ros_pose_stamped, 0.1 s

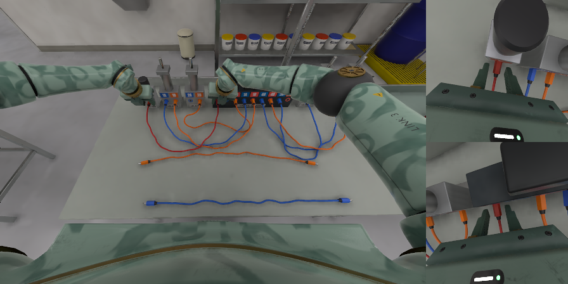R 649 -23 60, 40 15 -91, 4 -99 -14, 34. L 642 300 59, 42 1 -91, 2 -100 -1, 34. Base. Head 0 58. Camera 142 0 521, 53 0 -85, 0 -100 0
right_pose: {position: {x: 0.6486, y: -0.0227, z: 0.0596}, orientation: {x: -0.976, y: -0.003, z: -0.205, w: 0.074}}
right_gripper: {position: 0.0345}
left_pose: {position: {x: 0.6423, y: 0.3002, z: 0.0586}, orientation: {x: -0.977, y: -0.007, z: -0.213, w: 0.006}}
left_gripper: {position: 0.0345}
base: {forward: 0.0000, left: 0.0000, turn_left: 0.000}
head: {pan: 0.001, tilt: 1.014}

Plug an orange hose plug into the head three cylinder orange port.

right_pose: {position: {x: 0.6475, y: -0.0233, z: 0.0606}, orientation: {x: -0.976, y: -0.003, z: -0.204, w: 0.074}}
left_pose: {position: {x: 0.6417, y: 0.3004, z: 0.0597}, orientation: {x: -0.977, y: -0.007, z: -0.213, w: 0.006}}
